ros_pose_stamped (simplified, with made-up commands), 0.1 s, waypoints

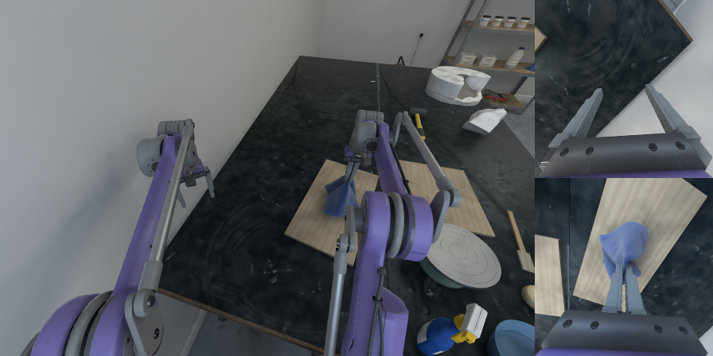R 432 -580 169, 0 0 -100, 59 81 0, 5. L 552 -58 214, 0 0 -100, 0 100 0, 80. Camera 31 -38 767, 64 -33 -70, -46 -89 0
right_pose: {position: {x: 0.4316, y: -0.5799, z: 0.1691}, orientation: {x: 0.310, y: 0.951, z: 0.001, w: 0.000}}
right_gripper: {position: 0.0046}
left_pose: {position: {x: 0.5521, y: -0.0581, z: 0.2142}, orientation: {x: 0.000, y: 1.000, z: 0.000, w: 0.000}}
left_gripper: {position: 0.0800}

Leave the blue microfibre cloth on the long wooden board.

right_pose: {position: {x: 0.4321, y: -0.5834, z: 0.1061}, orientation: {x: 0.309, y: 0.951, z: -0.002, w: 0.002}}
right_gripper: {position: 0.0000}
left_pose: {position: {x: 0.5522, y: -0.0575, z: 0.2141}, orientation: {x: 0.000, y: 1.000, z: 0.000, w: 0.000}}
